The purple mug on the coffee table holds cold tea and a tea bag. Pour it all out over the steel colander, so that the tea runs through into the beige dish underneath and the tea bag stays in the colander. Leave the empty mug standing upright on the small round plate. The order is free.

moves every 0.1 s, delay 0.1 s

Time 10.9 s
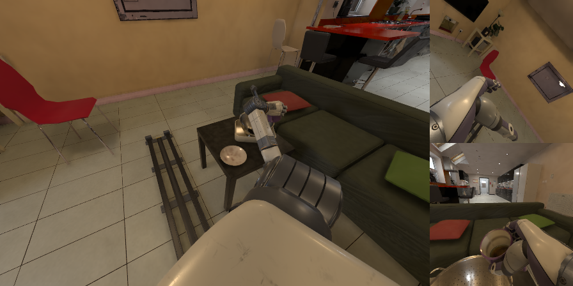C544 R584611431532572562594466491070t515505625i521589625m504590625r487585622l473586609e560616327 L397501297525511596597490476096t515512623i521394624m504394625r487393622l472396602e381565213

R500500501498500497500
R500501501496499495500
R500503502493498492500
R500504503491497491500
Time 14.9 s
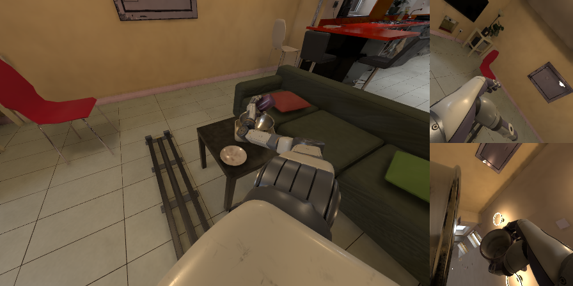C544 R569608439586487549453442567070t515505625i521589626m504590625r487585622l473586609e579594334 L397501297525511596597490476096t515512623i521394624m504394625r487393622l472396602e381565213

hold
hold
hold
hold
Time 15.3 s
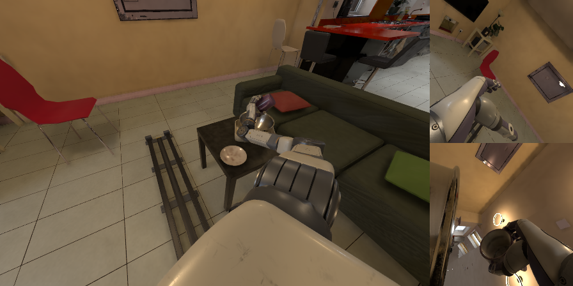C544 R569608439586487549453442567070t515505625i521589626m504590625r487585622l473586609e579594334 L397501297525511596597490476096t515512623i521394624m504394625r487393622l472396602e381565213

hold
hold
hold
hold
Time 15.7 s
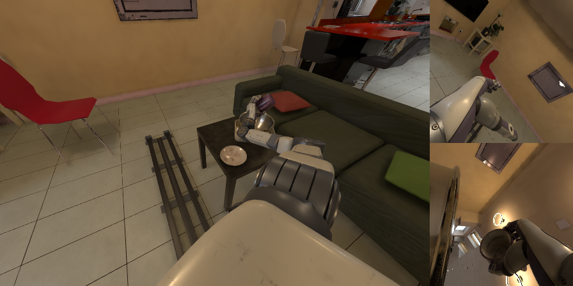C544 R569608439586487549453442567070t515505625i521589626m504590625r487585622l473586609e579594334 L397501297525511596597490476096t515512623i521394624m504394625r487393622l472396602e381565213

hold
hold
hold
hold
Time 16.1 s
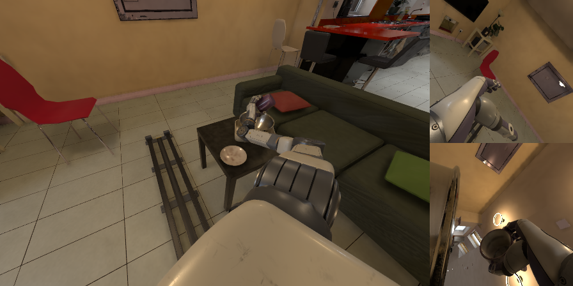C544 R569608439586487549453442567070t515505625i521589626m504590625r487585622l473586609e579594334 L397501297525511596597490476096t515512623i521394624m504394625r487393622l472396602e381565213

Rt502537494i499480499m501489499
hold
hold
hold
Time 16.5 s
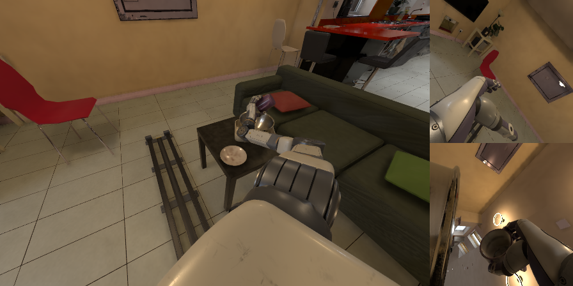C544 R569608439586487549453442567070t516505625i521589625m504590625r487585622l473586609e579594334 L397501297525511596597490476096t515512623i521394624m504394625r487393622l472396602e381565213

hold
hold
hold
hold
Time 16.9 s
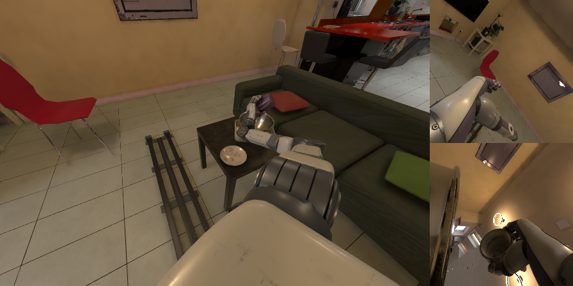C544 R569608439586487549453442567070t516505625i521589625m504590625r487585622l473586609e579594334 L397501297525511596597490476096t515512623i521394624m504394625r487393622l472396602e381565213

Rt499536494r501495499
hold
hold
hold
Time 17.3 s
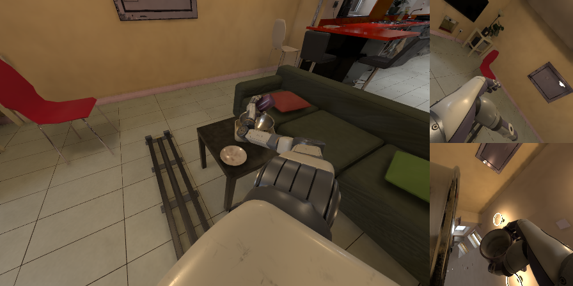C544 R569608439586487549453442567070t516505625i521589626m504590625r488585621l473586609e579594334 L397501297525511596597490476096t515512623i521394624m504394625r487393622l472396602e381565213

hold
hold
hold
hold
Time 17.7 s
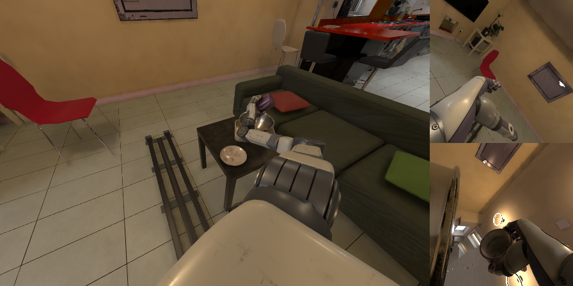C544 R569608439586487549453442567070t516505625i521589626m504590625r488585621l473586609e579594334 L397501297525511596597490476096t515512623i521394624m504394625r487393622l472396602e381565213

hold
hold
hold
hold
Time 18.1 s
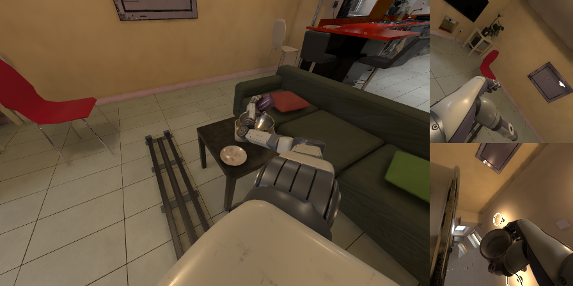C544 R569608439586487549453442567070t516505625i521589626m504590625r488585621l473586609e579594334 L397501297525511596597490476096t515512623i521394624m504394625r487393622l472396602e381565213

hold
hold
hold
hold
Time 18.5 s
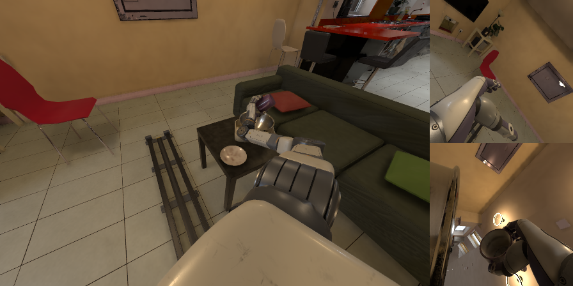C544 R569608439586487549453442567070t516505625i521589626m504590625r488585621l473586609e579594334 L397501297525511596597490476096t515512623i521394624m504394625r487393622l472396602e381565213

hold
hold
hold
hold
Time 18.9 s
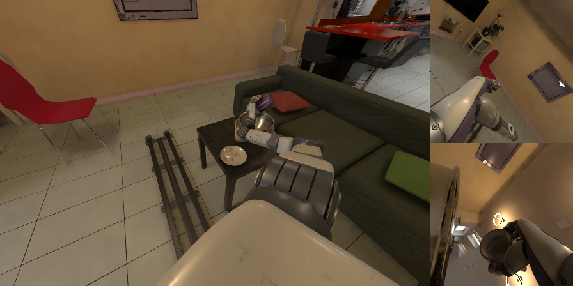C544 R569608439586487549453442567070t516505625i521589626m504590625r488585621l473586609e579594334 L397501297525511596597490476096t515512623i521394624m504394625r487393622l472396602e381565213

Rt498536494
hold
hold
hold
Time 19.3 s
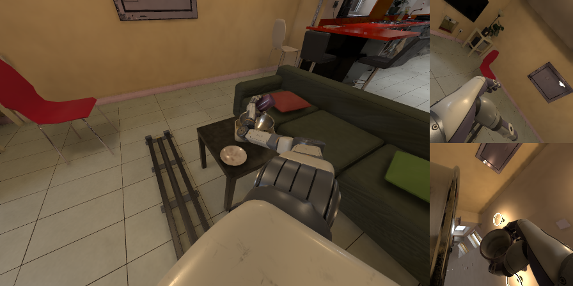C544 R569608439586487549453442567070t515505625i521589626m504590625r488585621l473586609e579594334 L397501297525511596597490476096t515512623i521394624m504394625r487393622l472396602e381565213

hold
hold
hold
hold
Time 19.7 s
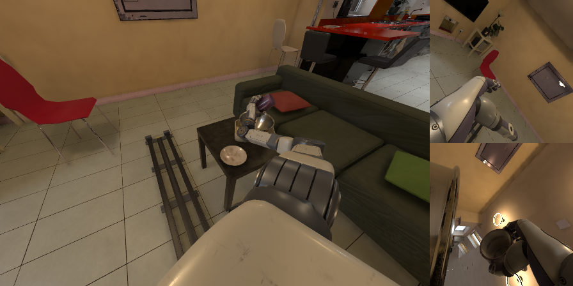C544 R569608439586487549453442567070t514505624i521589626m504590625r488585621l473586609e579594334 L397501297525511596597490476096t515512623i521394624m504394625r487393622l472396602e381565213

hold
R500499500501500502500
R500498500501500505500
R500497500502500510500t501537495r500495500
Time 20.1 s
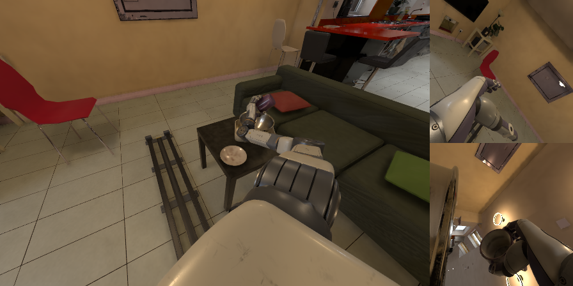C544 R569608439586488549454441566070t514505624i521589626m504590625r488585621l473586609e579594334 L397501297525511596597490476096t515512623i521394624m504394625r487393622l472396602e381565213

R500495500503500514500e500499500
R500494499503500517500
R500494499503499519500
R500495499503498520500
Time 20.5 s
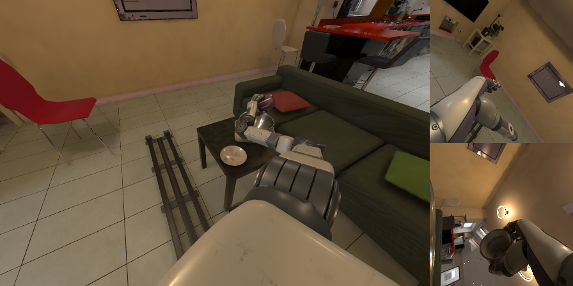C544 R569607439587504549467431564070t515504625i521589626m504590625r488585621l473586609e579594333 L397501297525511596597490476096t515512623i521394624m504394625r487393622l472396602e381565213

R500495499503497520500
R499495498503497520500
R499495497503497520500
R498496496503496520500
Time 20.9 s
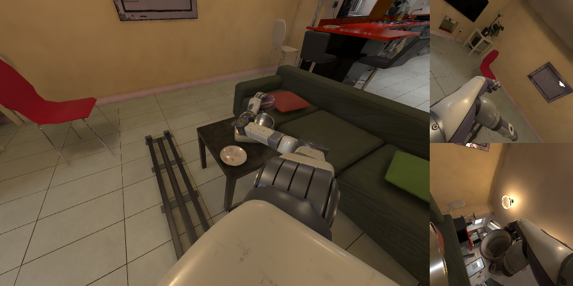C544 R569606439581526553486421560070t515504625i521589626m504590625r488585621l473586609e581595331 L397501297525511596597490476096t515512623i521394624m504394625r487393622l472396602e381565213

R498496496503495520500
R498497494502495520500
R497497494501495520500e507505489
R496498493501495520500e507506488
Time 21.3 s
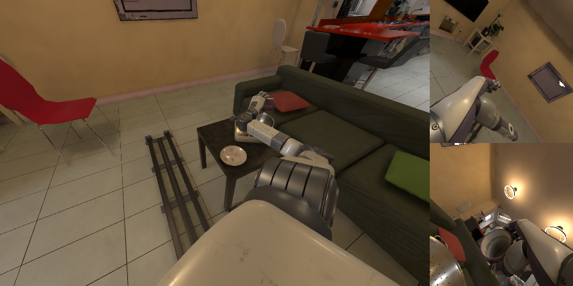C544 R567605437565547559507418557070t515504625i521589626m504590625r488585621l473586609e584598326 L397501297525511596597490476096t515512623i521394624m504394625r487393622l472396602e381565213

R495499492501495520500
R495500490501495520500
R494500489501494520500
R493501488500494520500
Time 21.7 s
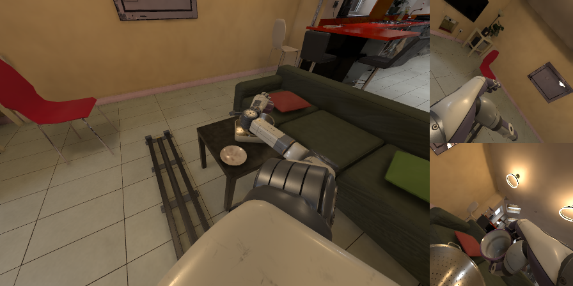C544 R565605434548561563523422557070t515504625i521589626m504590625r488585621l473586609e585601322 L397501297525511596597490476096t515512623i521394624m504394625r487393622l472396602e381565213

R491502487499494519500
R490503487499494519500e503509484
R490504486499494519500e504509483
R489505484498494520500e503510482
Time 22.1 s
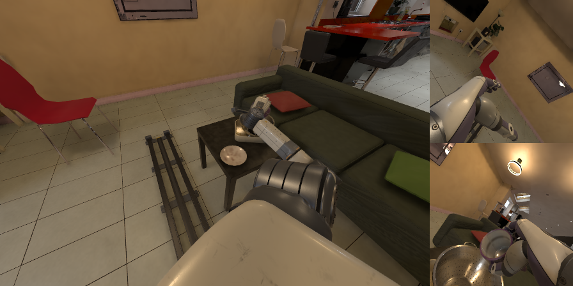C544 R560607429524571566539431561070t515504625i521589626m504590625r487585621l473586609e586606315 L397501297525511596597490476096t515512623i521394624m504394625r487393622l472396602e381565213

R488506483497494520500t502537495e501511481
R487507482497493520500e501510481
R486509482497493520500e501510480
R485510481497494519500
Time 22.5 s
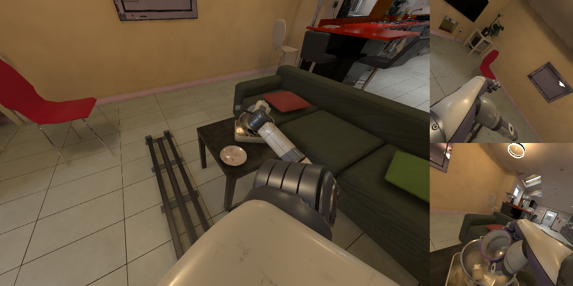C544 R554610422497577564550446567070t515504625i521589626m504590625r487585621l473586609e587610308 L397501297525511596597490476096t515512623i521394624m504394625r487393622l472396602e381565213

R484511480496494519500
R484513479495494519500
R483515478495493519500
R482516477495494519500e501507478
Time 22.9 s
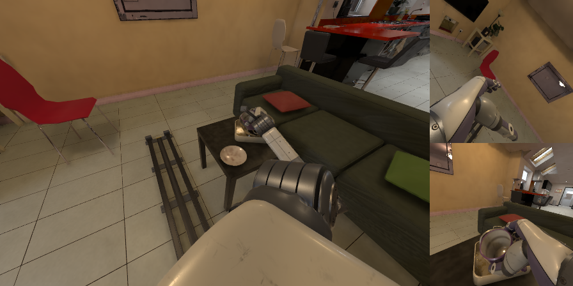C544 R547615414472576558556464574070t515504625i521589626m504590625r487585621l473586609e586615300 L397501297525511596597490476096t515512623i521394624m504394625r487393622l472396602e381565213

R480519476494494520500
R479523475493494519500
R478526475493494518500
R478532474494495517500
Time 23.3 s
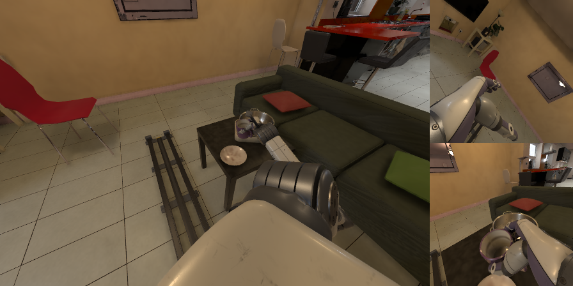C544 R538623404448570549557486581070t515504625i521589626m504590625r487585621l473586609e586618290 L397501297525511596597490476096t515512623i521394624m504394625r487393622l472396602e381565213

R479537475495496514500e493509472
R481542478497497508500
R484543483
R489538489500499501500
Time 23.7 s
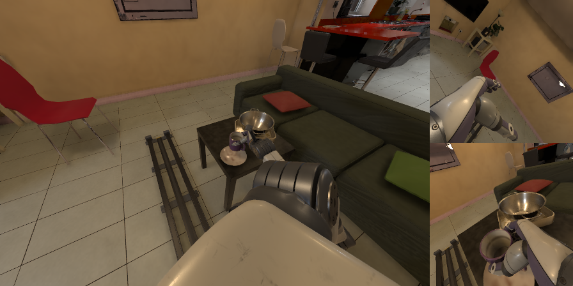C544 R529638394435563542554499584070t515505625i521589626m504590625r487585621l473586609e582622279 L397501297525511596597490476096t515512623i521394624m504394625r487393622l472396602e381565213

R494531494
R498522497
R500517499
R500512500
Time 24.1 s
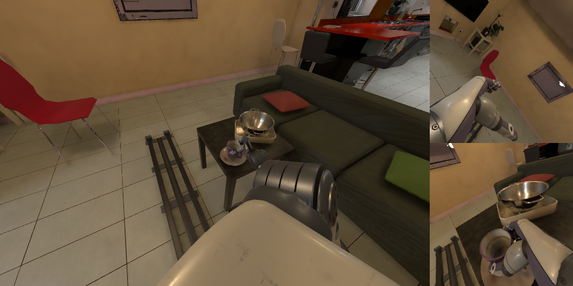C544 R527649392434562542553500585070t515505625i521589626m504590625r487585621l473586609e577626274 L397501297525511596597490476096t515512623i521394624m504394625r487393622l472396602e381565213

R500509500
hold
hold
hold
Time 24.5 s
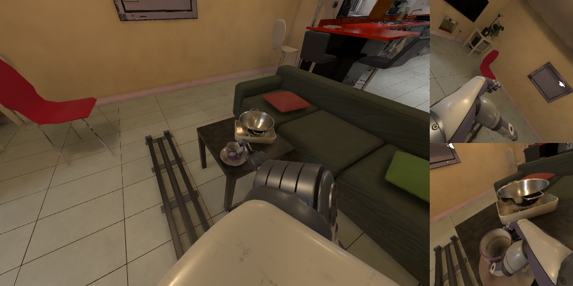C544 R527652392434562542553499585070t516505625i521589626m504590625r488585621l473586609e576627274 L397501297525511596597490476096t515512623i521394624m504394625r487393622l472396602e381565213

hold
hold
hold
hold
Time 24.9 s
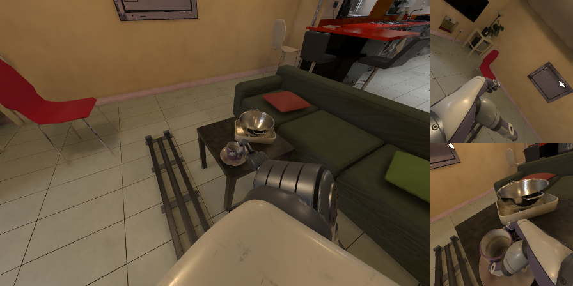C544 R527652392434562542553499585070t516505625i521589626m504590625r488585621l473586609e576627274 L397501297525511596597490476096t515512623i521394624m504394625r487393622l472396602e381565213

hold
Rt500531496i499483499m500491499r501496500
Rt500513500i500493500m500496500r500498500
Rt500499500i500501500m500501500r500501500l500501500
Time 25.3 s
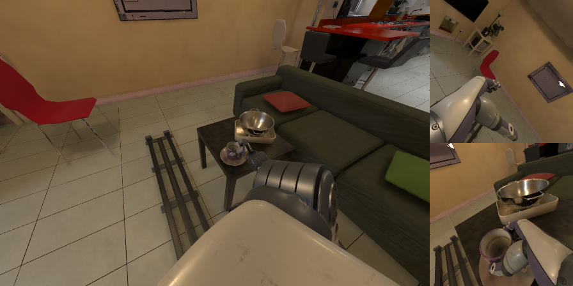C544 R527652392434562542553499585071t516504625i521589625m504590625r488585622l473586609e576627274 L397501297525511596597490476096t515512623i521394624m504394625r487393622l472396602e381565213

Rt500497500i500503500m500503500r500503500l501500500
Rt500496500i500505500m500505500r500505500l501502500
Rt499488499i500514499m500514500r500516500l499516494
Rt499486498i500514499m500514500r500519500l499516494
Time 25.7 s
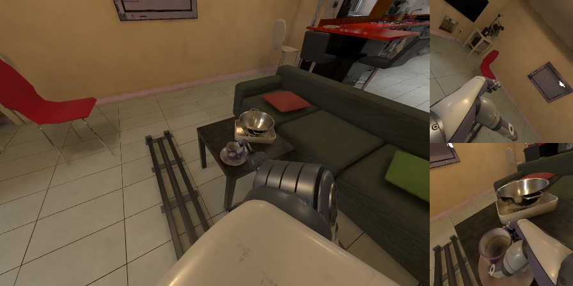C544 R527653392434563542553500585079t516500625i521594625m504594625r488589622l473588609e576627273 L397501297525511596597490476096t515512623i521394624m504394625r487393622l472396602e381565213

Rr500514500l499512495
Rt500496499r500506500l500505497
Rr500502500
hold
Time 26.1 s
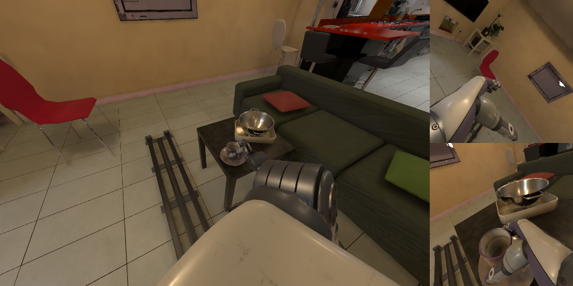C544 R527652392434563542553500585096t515487623i521604625m504606625r488607622l472602603e576627273 L397501297525511596597490476096t515512623i521394624m504394625r487393622l472396602e381565213

hold
hold
hold
hold
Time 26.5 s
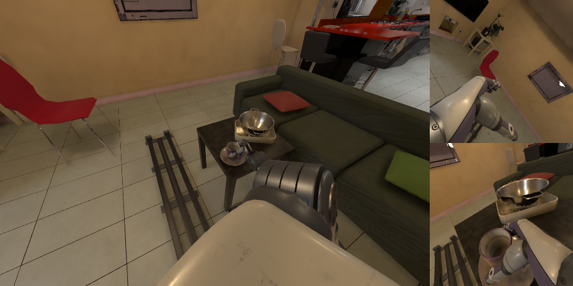C544 R527652392434563542553500585096t515487623i521604625m504607625r488607622l473602603e576627273 L397501297525511596597490476096t515512623i521394624m504394625r487393622l472396602e381565213

hold
hold
hold
R501499500
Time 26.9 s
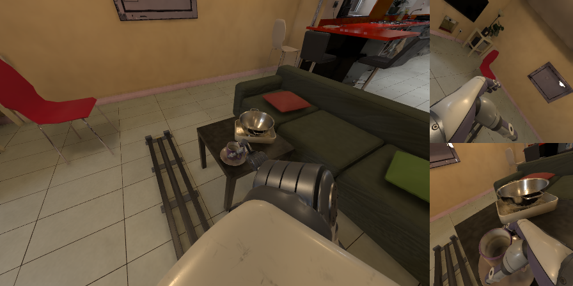C544 R527652392434563542553500585096t515487623i521604625m504607625r488607622l473602603e576627273 L397501297525511596597490476096t515512623i521394624m504394625r487393622l472396602e381565213

R504496496
R509492492
R515486486
R520478483
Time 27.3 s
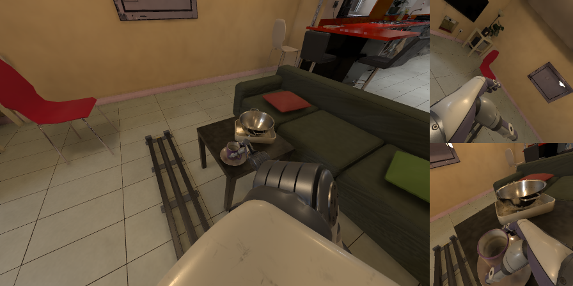C544 R530650390434563542553500585096t515487623i521604625m504607625r488607622l473602603e577626272 L397501297525511596597490476096t515512623i521394624m504394625r487393622l472396602e381565213

R525471480e529475482
R528466479
R526467481
R523470484
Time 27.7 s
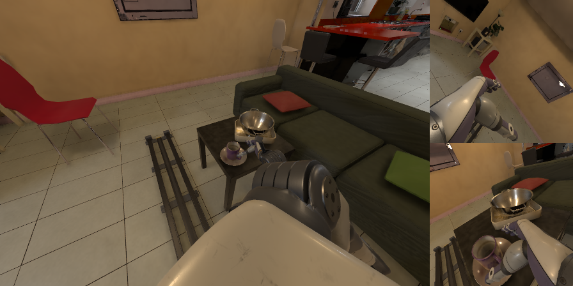C544 R540639382434563542553500585096t515487623i521604625m504607625r488607622l473602603e588617265 L397501297525511596597490476096t515512623i521394624m504394625r487393622l472396602e381565213

R517477488
R512484493
R507491497
hold
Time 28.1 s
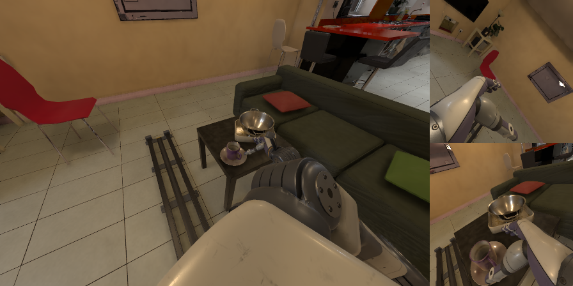C544 R546630378434563542553500585096t515487623i521604625m504607625r488607622l473602603e595608260 L397501297525511596597490476096t515512623i521394624m504394625r487393622l472396602e381565213

hold
hold
hold
hold
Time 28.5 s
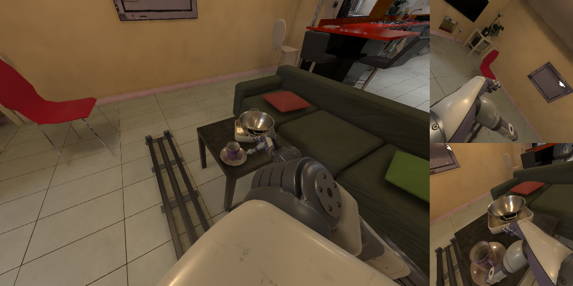C544 R546630378434563542553500585096t515487623i521604625m504607625r488607622l473602603e596607260 L397501297525511596597490476096t515512623i521394624m504394625r487393622l472396602e381565213

hold
hold
hold
hold
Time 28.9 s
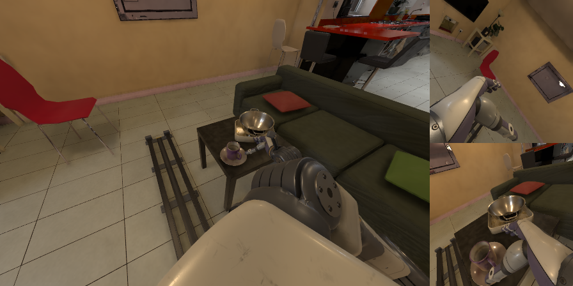C544 R546630378434563542553500585096t515487623i521604625m504607625r488607622l473602603e596607260 L397501297525511596597490476096t515512623i521394624m504394625r487393622l472396602e381565213

hold
hold
hold
hold
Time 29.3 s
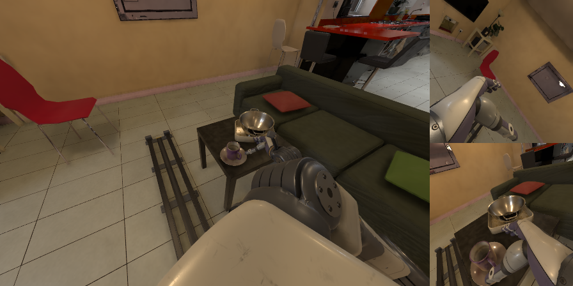C544 R546630378434563542553500585096t515487623i521604625m504607625r488607622l473602603e596607260 L397501297525511596597490476096t515512623i521394624m504394625r487393622l472396602e381565213

hold
hold
hold
hold
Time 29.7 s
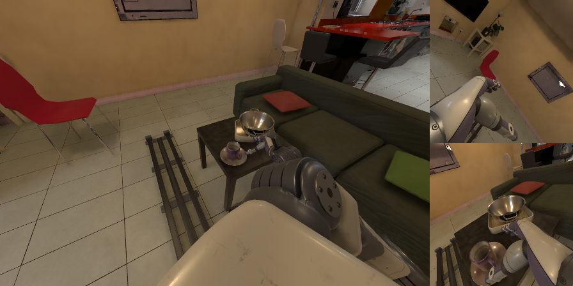C544 R546630378434563542553500585096t515487623i521604625m504607625r488607622l473602603e596607260 L397501297525511596597490476096t515512623i521394624m504394625r487393622l472396602e381565213

hold
hold
hold
hold
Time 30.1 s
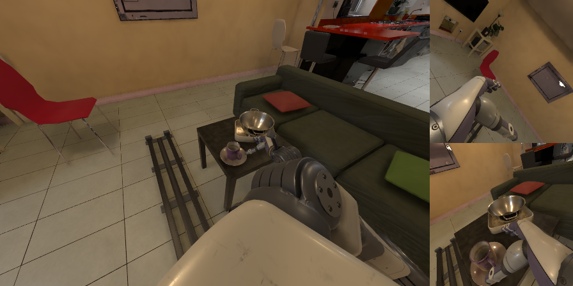C544 R546630378434563542553500585096t515487623i521604625m504607625r488607622l473602603e596607260 L397501297525511596597490476096t515512623i521394624m504394625r487393622l472396602e381565213

hold
hold
hold
hold
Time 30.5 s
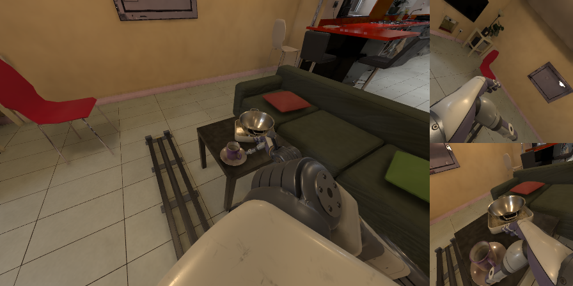C544 R546630378434563542553500585096t515487623i521604625m504607625r488607622l473602603e596607260 L397501297525511596597490476096t515512623i521394624m504394625r487393622l472396602e381565213

hold
hold
hold
hold
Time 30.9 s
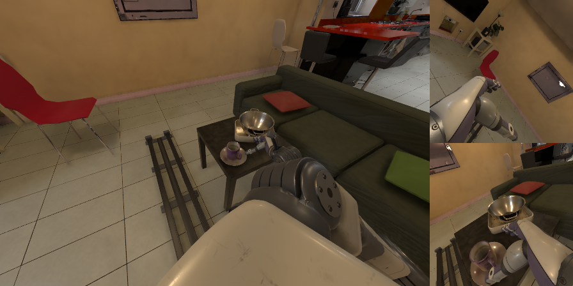C544 R546630378434563542553500585096t515487623i521604625m504607625r488607622l473602603e596607260 L397501297525511596597490476096t515512623i521394624m504394625r487393622l472396602e381565213

hold
hold
hold
hold
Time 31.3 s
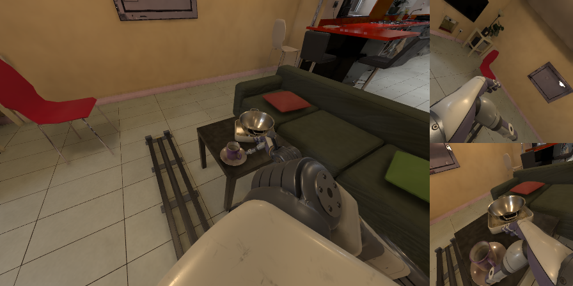C544 R546630378434563542553500585096t515487623i521604625m504607625r488607622l473602603e596607260 L397501297525511596597490476096t515512623i521394624m504394625r487393622l472396602e381565213

hold
hold
hold
hold
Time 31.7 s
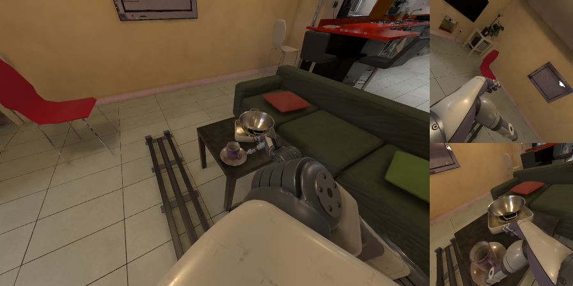C544 R546630378434563542553500585096t515487623i521604625m504607625r488607622l473602603e596607260 L397501297525511596597490476096t515512623i521394624m504394625r487393622l472396602e381565213

hold
hold
hold
hold
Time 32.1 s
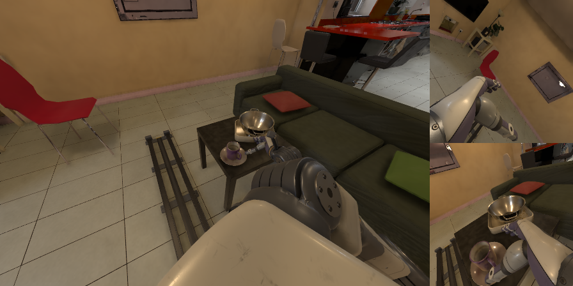C544 R546630378434563542553500585096t515487623i521604625m504607625r488607622l473602603e596607260 L397501297525511596597490476096t515512623i521394624m504394625r487393622l472396602e381565213

hold
hold
hold
hold
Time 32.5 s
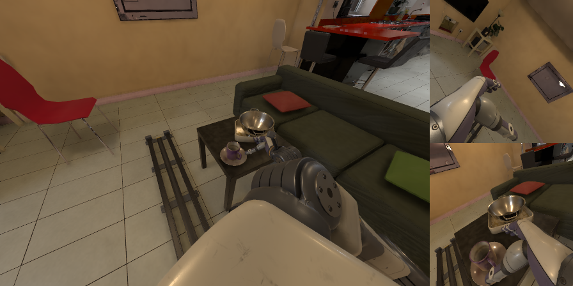C544 R546630378434563542553500585096t515487623i521604625m504607625r488607622l473602603e596607260 L397501297525511596597490476096t515512623i521394624m504394625r487393622l472396602e381565213

hold
hold
hold
hold
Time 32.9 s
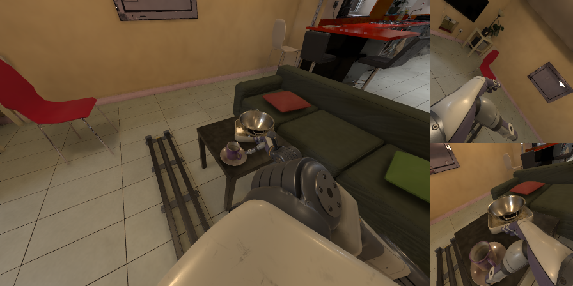C544 R546630378434563542553500585096t515487623i521604625m504607625r488607622l473602603e596607260 L397501297525511596597490476096t515512623i521394624m504394625r487393622l472396602e381565213

hold
hold
hold
hold
